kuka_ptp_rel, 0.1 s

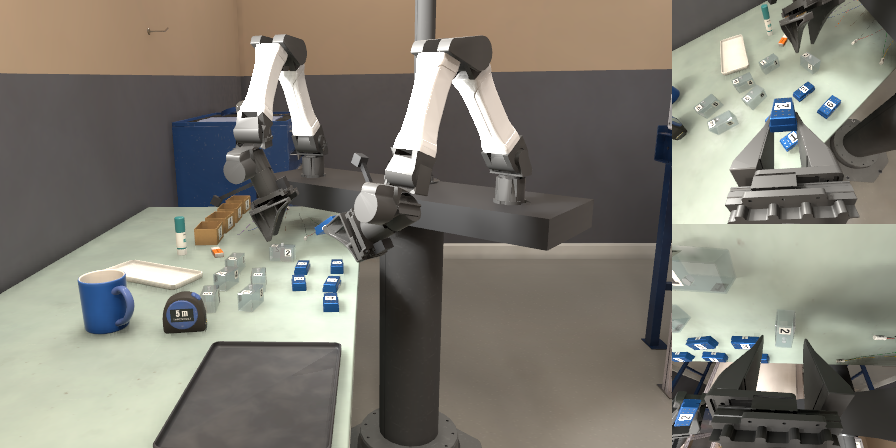R joints 19 28 121 36 66 -104, 342 -175 65, -21 35 -91, -85 -52 0, 54. L joints 8 38 121 6 34 104, 404 86 134, 3 -84 -54, -100 0 -5, 29. Camera 1265 873 428, -72 -65 -24, -67 74 -2

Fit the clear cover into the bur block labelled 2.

R: PTP_REL {A1 0.00, A2 0.17, A3 0.05, A4 -0.24, A5 0.06, A6 -0.06}
L: GRIP(19.0)
